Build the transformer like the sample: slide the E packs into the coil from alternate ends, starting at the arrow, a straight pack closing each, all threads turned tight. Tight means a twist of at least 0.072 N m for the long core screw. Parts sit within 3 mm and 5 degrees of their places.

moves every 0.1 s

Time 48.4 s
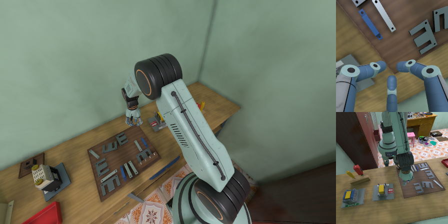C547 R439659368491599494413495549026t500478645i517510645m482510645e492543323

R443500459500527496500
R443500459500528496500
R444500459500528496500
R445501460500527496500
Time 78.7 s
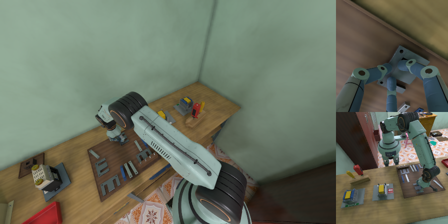C547 R409688356500600499580501560020t500491646i518510647m479511647e466572319

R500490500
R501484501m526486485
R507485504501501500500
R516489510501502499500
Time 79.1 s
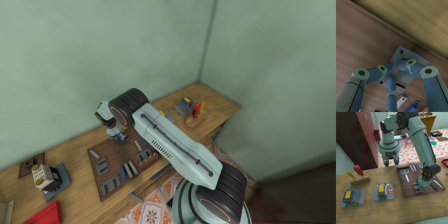C547 R411683357500600500581500559019t500491646i517511647m479511647e467569318

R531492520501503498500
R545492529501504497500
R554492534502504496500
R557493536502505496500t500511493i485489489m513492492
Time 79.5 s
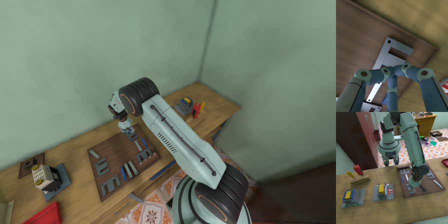C547 R431679370504600502584496554000t500499642i507507643m492505641e476562324

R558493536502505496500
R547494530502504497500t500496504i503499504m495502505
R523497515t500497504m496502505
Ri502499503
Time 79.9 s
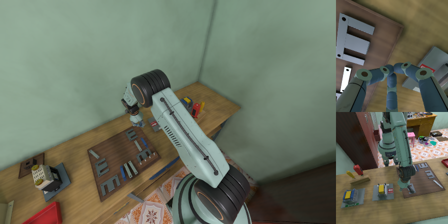C547 R446678380507600503586493550004t500495646i510506646m488507646e484557329

R499500499i497498501m502499502
Rt500501500i496497500
Rt500501500i495497499m504497500
R499500499t500489500i505503499m497502500
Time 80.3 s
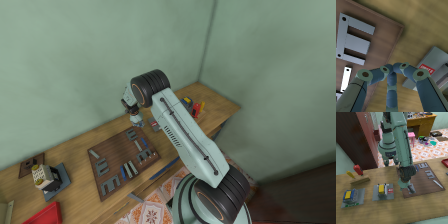C547 R446677379507600503586492550002t500494647i508505648m490506647e484557329

R496501497500499500500t500479501i514508499m488507500
R489503492499498501500t500483500
R476507483498496503500t500490500m491505500
R465509476498495504500t500497499i504502500
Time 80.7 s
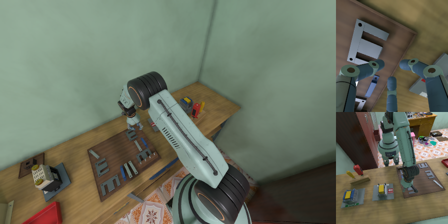C547 R439679374504600502584495554033t500476647i521512647m479512647e482559328

R461510472498494504500
R464510474498494503500
R476507483498496502500
R488503492499498502500
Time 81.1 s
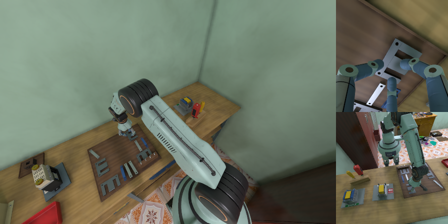C547 R426683365501600499580499559035t500475646i522513647m478513647e475563324

R496501498
R499500499
hold
hold
R500502500
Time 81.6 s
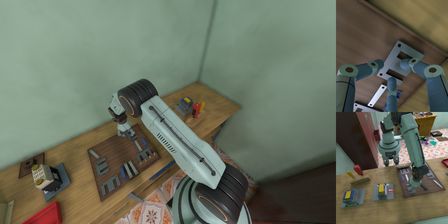C547 R425683365500600499580500560035t500475646i522513647m478513647e475563324

R499504500
R499507500
R499510500
R499510500
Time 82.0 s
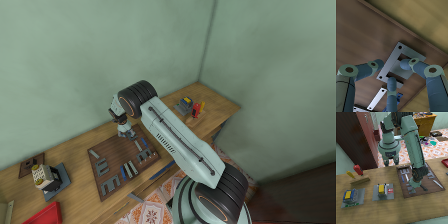C547 R425686365500600499580500560035t500475646i522513647m478513647e474565324

R499508500t500505500i496498500m505497500
R500504500
R500503500t500505500i496498500m505497500
Rt500505500i498499500m501499499
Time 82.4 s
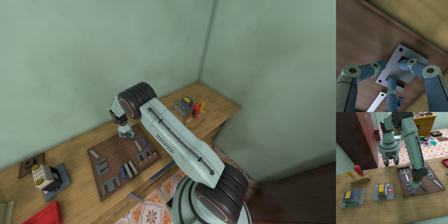C547 R425688365500600499580500560027t500480646i519511647m480511647e473567325

Rt500505500i500500499m501500499
Rt500505500
Rt500505500
Rt500505500
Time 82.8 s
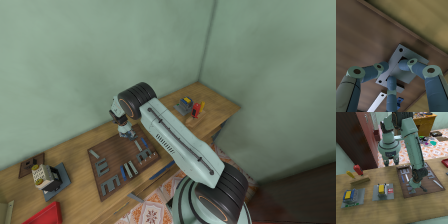C547 R425688365500600499580500560024t500485647i519511646m480511647e473567325

Rt500505500i501501501
Rt500506500
Rt500505500
Rt500504498i495497498m506497498
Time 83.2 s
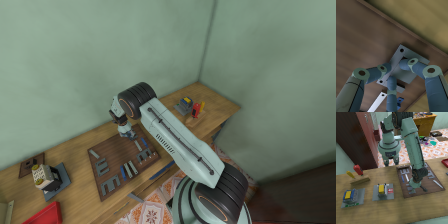C547 R425688365500600499580501560021t500491647i521512647m480511647e473567325

Rt500509494i485491493m515491493
Rt500515490i478487487m523486487
R501500500t500517489i476486486m525486485
R500499500
R500497500
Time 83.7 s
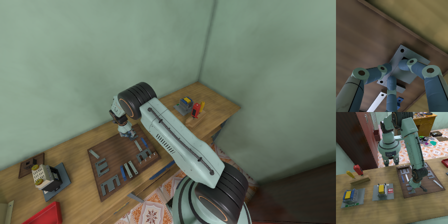C547 R425688365500600499580500560020t500491646i519511646m480511647e473566324

R500490500t500515491i479488488m522488487
R501484501m523487487
R507484505500501499500t500517489i476486485m525486484
R515488510500502498500
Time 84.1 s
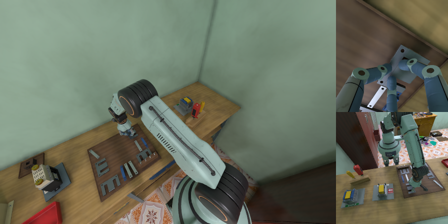C547 R426683366500600499581500559020t500491646i519511647m481511647e475563324

R530490521501504497500
R544490530502506496500m525486485
R553489535503507496500
R554488536503507496500
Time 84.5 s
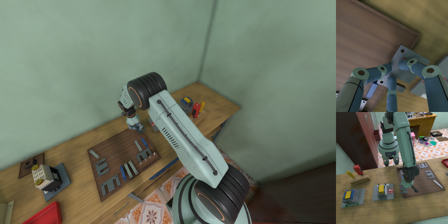C547 R443679377505600502585495553020t500491646i519511647m481511647e483558329

R550489533503506495500
R541492527503505496500
R529497519502504497500
R517501511
